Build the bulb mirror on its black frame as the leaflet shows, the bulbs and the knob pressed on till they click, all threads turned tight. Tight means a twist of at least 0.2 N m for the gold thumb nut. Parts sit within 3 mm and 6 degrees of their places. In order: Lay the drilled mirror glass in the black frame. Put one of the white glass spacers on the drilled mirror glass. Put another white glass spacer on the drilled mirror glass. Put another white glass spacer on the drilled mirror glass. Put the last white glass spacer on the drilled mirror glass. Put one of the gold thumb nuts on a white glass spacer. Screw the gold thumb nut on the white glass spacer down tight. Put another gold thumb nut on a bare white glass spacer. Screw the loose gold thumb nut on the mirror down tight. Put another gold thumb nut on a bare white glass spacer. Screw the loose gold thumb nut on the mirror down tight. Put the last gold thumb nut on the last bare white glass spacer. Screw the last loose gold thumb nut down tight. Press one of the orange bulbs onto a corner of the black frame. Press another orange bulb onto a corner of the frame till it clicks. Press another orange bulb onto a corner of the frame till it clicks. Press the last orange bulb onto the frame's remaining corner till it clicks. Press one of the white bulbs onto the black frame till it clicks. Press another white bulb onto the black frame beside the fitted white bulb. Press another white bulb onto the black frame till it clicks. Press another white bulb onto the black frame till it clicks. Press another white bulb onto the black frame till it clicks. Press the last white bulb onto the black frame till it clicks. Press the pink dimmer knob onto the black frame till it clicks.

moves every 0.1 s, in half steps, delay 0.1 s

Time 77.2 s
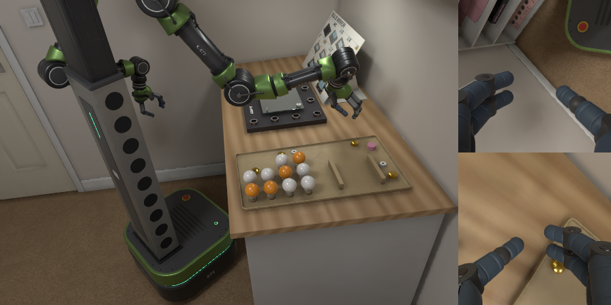C538 R589682518539592501559477422022t500480645i512519646m488519646e492639509 L388706609529592526430539440045t500532645i512469647m488470647e320624553

R438498448526598539500
R430496449522600538500
R420496452518600536500
R411496455514602533500
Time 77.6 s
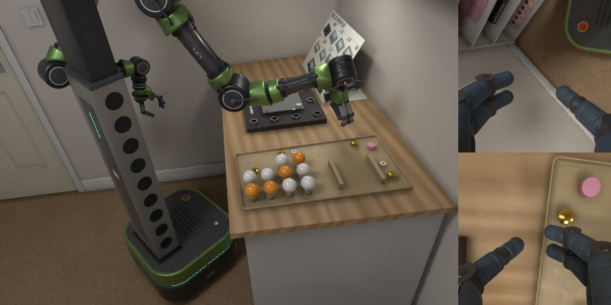C538 R580682511521598500519495402022t500480645i512519646m488519646e488641506 L388706609529592526430539440045t500532645i512469647m488470647e320624553

R401498458511604527500
R389498462508606521500
R382498464506608515500
R376498465503608510500
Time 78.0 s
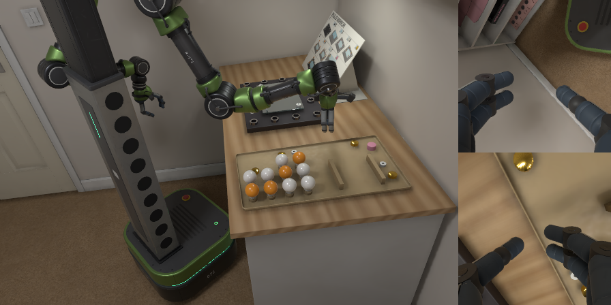C538 R566682504505600499464501407022t500480645i512519646m488519646e475647506 L388706609529592526430539440045t500532645i512469647m488470647e320624553

R376500467503606506500
R384508470500598504500
R401520474500586502500
R428540482500562500500
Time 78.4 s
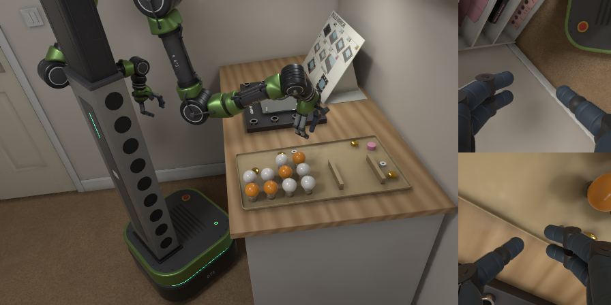C538 R546682498500600500419500441022t500480645i512519646m488519646e453652510 L388706609529592526430539440045t500532645i512469647m488470647e320624553

R454554487498540500500
R475544493498520500500
R490528497
hold
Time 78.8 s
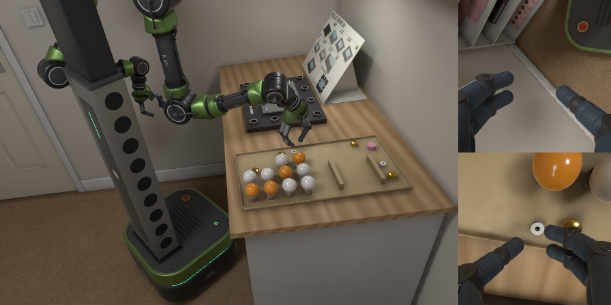C538 R537689496499600500406500466022t500480645i512519646m488519646e441652514 L388706609530592526430539440045t500532645i512469647m488470647e320624553

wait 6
R500498502
hold
hold
hold
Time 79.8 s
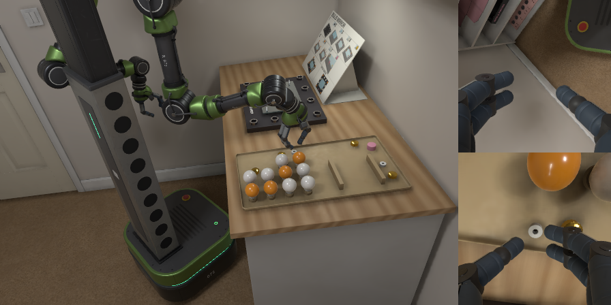C538 R537690496499600500406499467022t500480645i512519646m488519646e440652514 L388706609530592526430539440045t500532645i512469647m488470647e320624553

R500520502500502500500
R500540504
R500552504502502500500
R500548504
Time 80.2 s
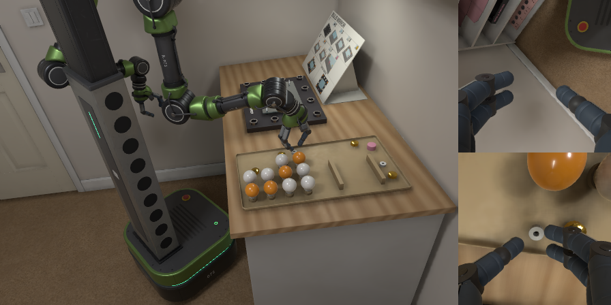C538 R537693496499600500405499468022t500480645i512519646m488519646e439652514 L388706609530592526430539440045t500532645i512469647m488470647e320624553

R498532502
R498518500500500498500
hold
Rt500503500i500496500m500496500
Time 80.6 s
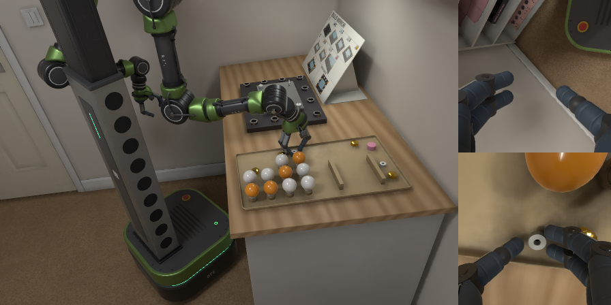C538 R537699496500600500405500468022t500480645i512519646m488519646e438652514 L388706609530592526430539440045t500532645i512469647m488470647e320624553

R500500500t500504500
Ri500495500m500496500
Rt500504500i500495500m500495500
Rt500504500i500494499
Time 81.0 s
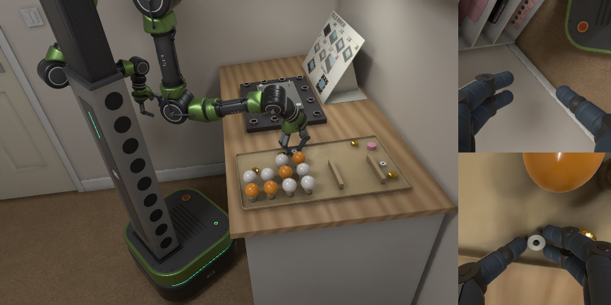C538 R537699496500600500405500468016t500483645i512517647m488516646e438652514 L388706609530592526430539440045t500532645i512469647m488470647e320624553

Rt500504500i500494499m500495500
Rt500504500m500495500
Rt500501500i500498500m500499500
Rt500502499i500497499m500498499
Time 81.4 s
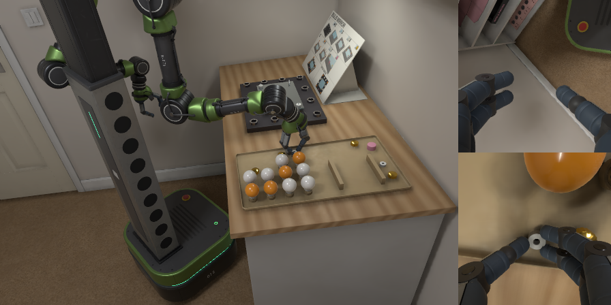C538 R537699496500600500405500468011t500486646i512514647m488513647e438652514 L388706609530592526430539440045t500532645i512469647m488470647e320624553

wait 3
R500500502
hold
R500498502
hold
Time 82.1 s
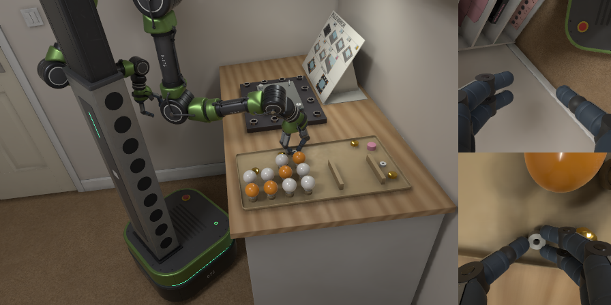C538 R537699496500600500405500468011t500486645i512514647m488512647e438652514 L388706609530592526430539440045t500532645i512469647m488470647e320624553

hold
hold
hold
R500468500
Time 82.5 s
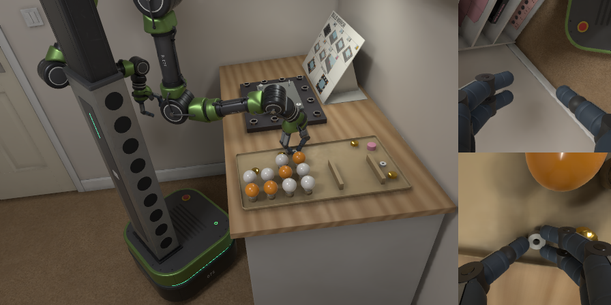C538 R537698496500600500405500468011t500486645i512514647m488512647e438652514 L388706609529592526430539440045t500532645i512469647m488470647e320624553

R498436502
R494408519500494500500
R487402544500488500500
R475416583500476500500
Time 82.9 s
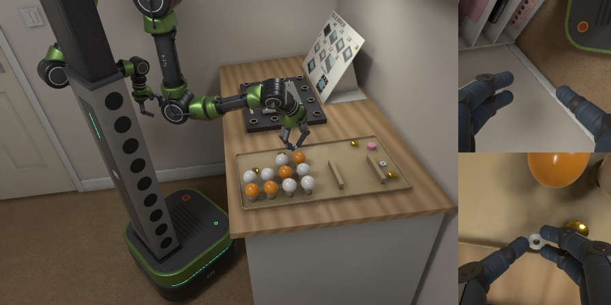C538 R537689498500600500406501467011t500486645i512514647m488512647e439652514 L388706609529592526430539440045t500532645i512469647m488470647e320624553

R463438621500468502500
R454462650500460502500
R449480666500454502500
R446492675502452500500
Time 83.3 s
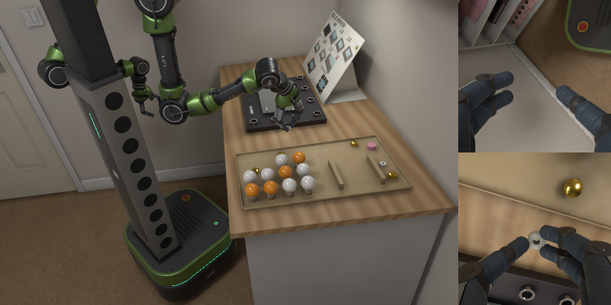C538 R532680513500600500411500454011t500486645i512514647m488512647e436652514 L388706609529592526430539440045t500532645i512469647m488470647e320624553

R445498679502450500500
R444500677502452500500
R448502669502454502500
R457512639502462502500
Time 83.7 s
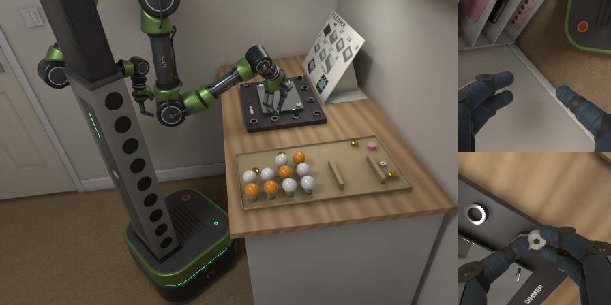C538 R524679540500600499426500432011t500486645i512514647m488512647e432651510 L388706609529592526430539440045t500532645i512469647m488470647e320624553

R467520606502470502500
R479520565
R489514533504490500500
hold
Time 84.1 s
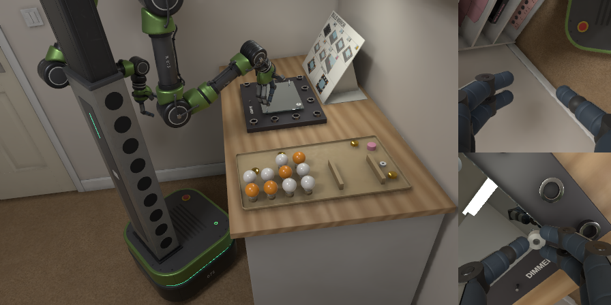C538 R518681559500600499440499420011t500486645i512514647m488512647e435652508 L388706610529592525430539440045t500532645i512469647m488470647e320624553

hold
hold
hold
R500502500
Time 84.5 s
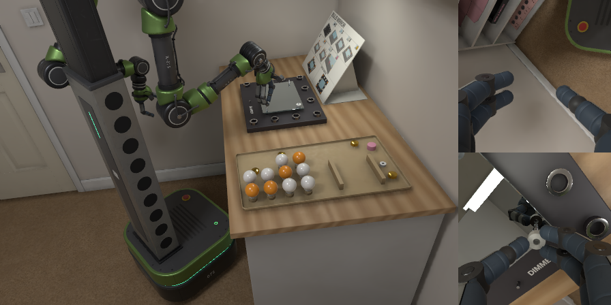C538 R518682560500600501441501419011t500486645i512514647m488512647e435652508 L388706609530592526430539440045t500532645i512469647m488470647e320624553

R500508500
R498512502
R498514502
R498514500498500500500
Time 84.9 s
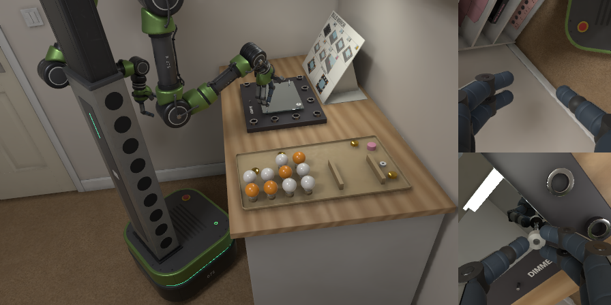C538 R518683561500600501441500419011t500486645i512514647m488512647e434652507 L388706609530592526430539440045t500532645i512469647m488470647e320624553

R500516500
R500516500
R500516500
R500516500
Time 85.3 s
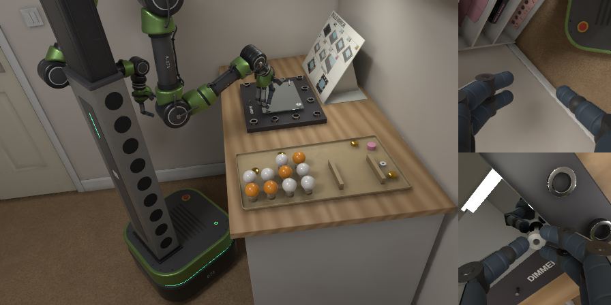C538 R518686561500600500441500419011t500486645i512514647m488512647e434651507 L388706609530592525430539440045t500532645i512469647m488470647e320624553

R500516500
R500516500
R500512500
R500508500
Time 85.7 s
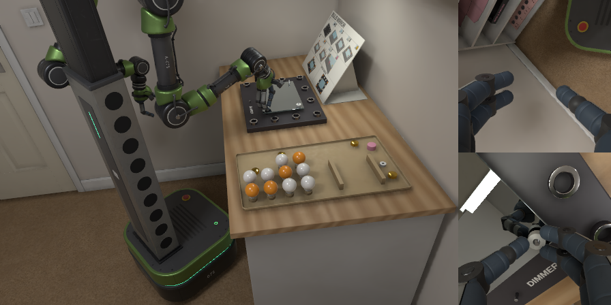C538 R518688561500600500441500419011t500486645i512514647m488512647e433651507 L388706609530592526430539440045t500532645i512469647m488470647e320624553

hold
hold
hold
Ri500498499m500499499
Rt500501500i500499500m500499500
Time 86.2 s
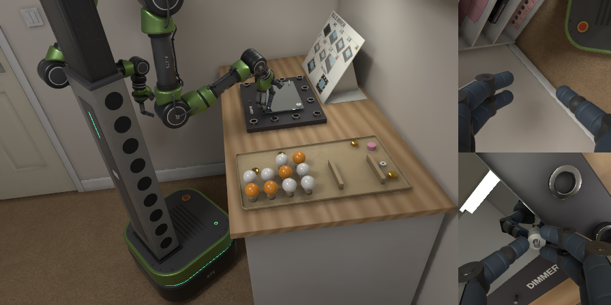C538 R518689561500600500441500419011t500486645i512514647m488512647e433651507 L388706609530592526430539440045t500532645i512469647m488470647e320624553

Rt500499500i500501500m500501500
Rt500498500i500502500m500502500
Rt500497500i500503500m500503500
Rt500496500i500504500m500505500
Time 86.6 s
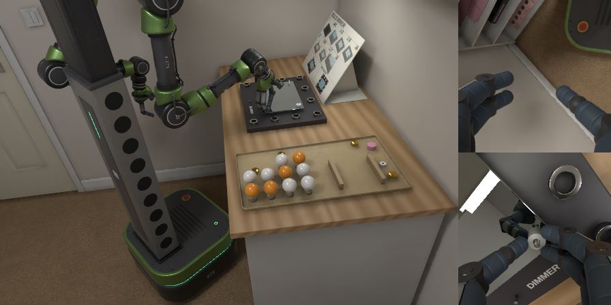C538 R518689561500600500441500419013t500484645i512515647m488514647e433651507 L388706609530592526430539440045t500532645i512469647m488470647e320624553

Rt500493500i500507500m500508500
Ri500505500
hold
hold
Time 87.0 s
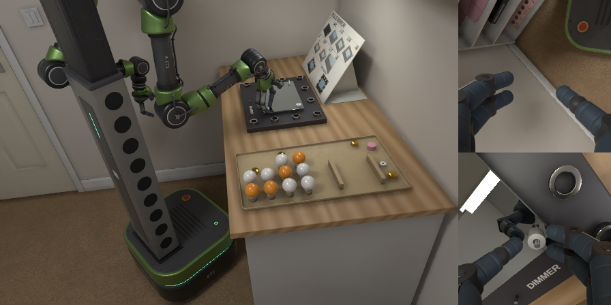C538 R518689561500600500441500419026t500478645i512521647m488521647e433651507 L388706609530592526430539440045t500532645i512469647m488470647e320624553

R500498500
R500474500
R500444500
R500408500
R502384500500498500500t500502500i500497500m500498500
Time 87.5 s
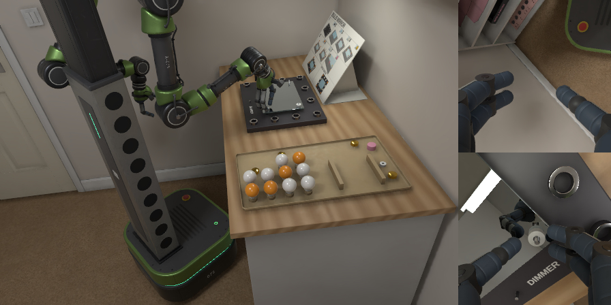C538 R518686561500600500441500419028t500477645i512522647m488522647e434651507 L388706609530592526430539440045t500532645i512469647m488470647e320624553

R524382497500486500500t500503499i500497499
R552394496502468500500t500502500i500498500
R594426494502442496500t500502499i500498499m500498499
R630458490501420492500t500500501i500499500m500499500
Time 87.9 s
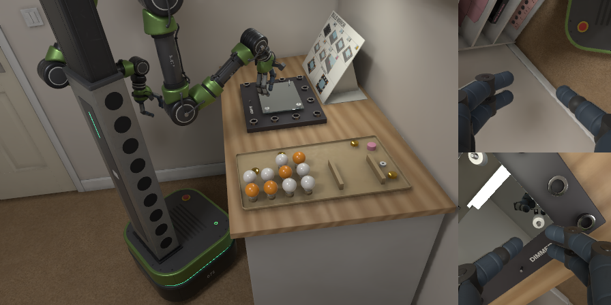C538 R521668560500600500446501416024t500479645i512520646m488520647e442652512 L388706609530592526430539440045t500532645i512469647m488470647e320624553

R652480488502404482500t500502500i500498500m500498500
R657492485503400470500i500498500m500498500
R651496478502400458500t500501500i500501500m500500501
R642498471500404448500t500499500i500501500m500501500
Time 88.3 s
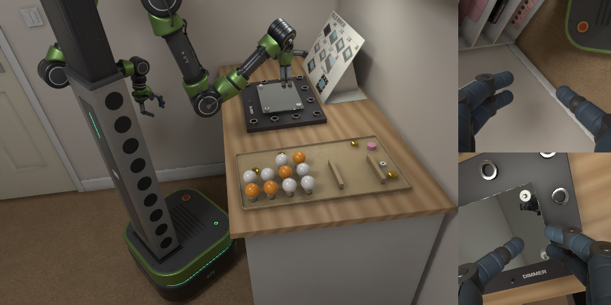C538 R545663559510599503496504400021t500481645i512518646m488518646e468649519 L388706610529592525430539440045t500532645i512469647m488470647e320624553

R629498464494408440500m500501500
R620498457487412435500
R613500450477416432500
R610500442467418433500
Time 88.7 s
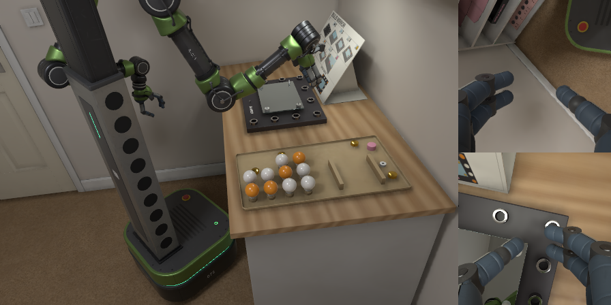C538 R564663554533594510540496408023t500480645i512519646m488519646e476646518 L388706609529592525430539440045t500532645i512469647m488470647e320624553

R605500432455420436500
R601500427445424441500
R596500417436426450500
R591500412429428459500
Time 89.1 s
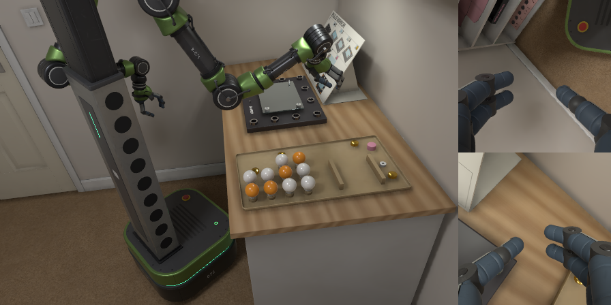C538 R585664542561578512568456442023t500479645i512519646m488519646e484643517 L388706609529592525430539440045t500532645i512469647m488470647e320624553

R584498403420428470500
R576498397417430481500
R562496401421436494500
R549496410430444505500
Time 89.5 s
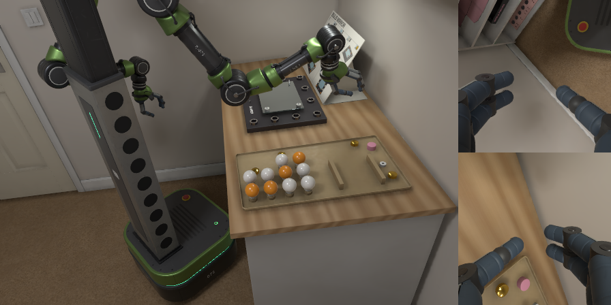C538 R597664529569571508572432487023t500479645i512519646m488519646e490640516 L388706609529592526430539440045t500532645i512469647m488470647e320624553

R536494424441454512500
R527494437453462515500
R520494446462468516500
R515496450466470518500
